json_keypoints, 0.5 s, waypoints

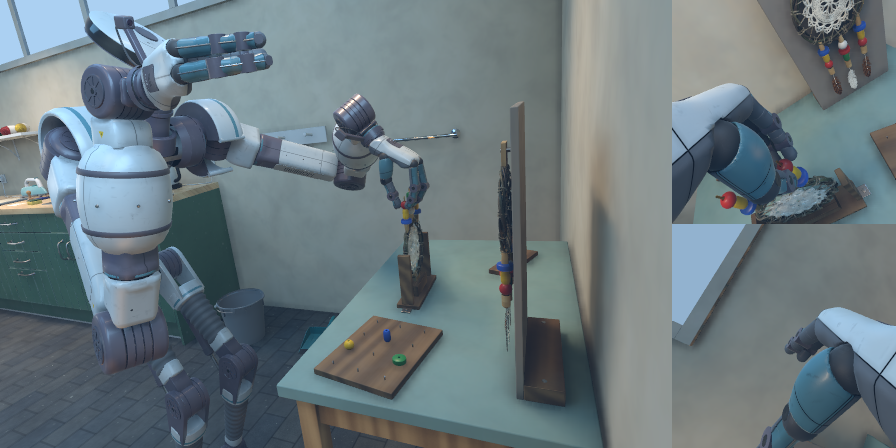R 739 -226 596, 73 68 3, 68 -72 -9, 119, tips 21 -14 152, 30 130 154, 6 130 155. L 699 252 272, 0 1 -100, -99 -16 0, 12, tips 20 -40 153, 34 -71 154, 9 -73 155. Base. Camera 1161 -660 501, -58 77 -25, 81 57 -13
{"right": {"points": [651.5, -308.0, 592.4, 691.5, -175.6, 602.0, 786.5, -276.4, 590.0], "thumb": [21.3, -13.6, 151.9], "index": [30.0, 129.6, 153.6], "middle": [5.7, 130.3, 154.5]}, "left": {"points": [698.5, 250.7, 392.1, 683.2, 249.0, 272.1, 714.4, 254.1, 272.2], "thumb": [20.3, -40.3, 153.5], "index": [33.5, -71.5, 154.1], "middle": [9.2, -73.3, 154.8]}, "base": [0.0, 0.0, 0.000]}

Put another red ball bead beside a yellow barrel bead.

{"right": {"points": [652.0, -308.2, 592.1, 692.0, -175.7, 601.8, 787.0, -276.5, 589.7], "thumb": [21.2, -13.5, 151.9], "index": [30.0, 129.5, 153.6], "middle": [5.7, 130.2, 154.5]}, "left": {"points": [698.9, 250.9, 390.5, 678.4, 248.3, 270.4, 719.7, 255.1, 270.5], "thumb": [20.6, -33.9, 153.5], "index": [33.6, -79.3, 154.1], "middle": [9.2, -80.5, 154.7]}, "base": [0.3, -0.2, 0.000]}
